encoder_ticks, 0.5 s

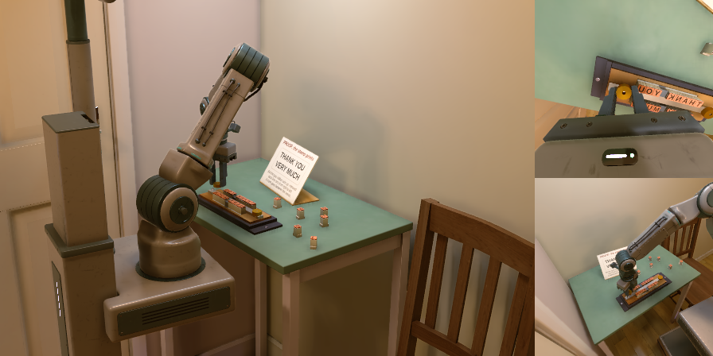R joints -13 41 55 106 -41 56 -124, 360 389 65, 1 -1 -100, 50 -87 1, 27. Torso joints 450. Base. Camera -496 -1549 843, 44 83 -34, 88 -47 0
1900,2510,2669,3253,1582,2680,639,27,450,0,0,2048

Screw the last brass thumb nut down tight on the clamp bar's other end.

1886,2525,2685,3248,1570,2688,591,23,450,0,0,2048
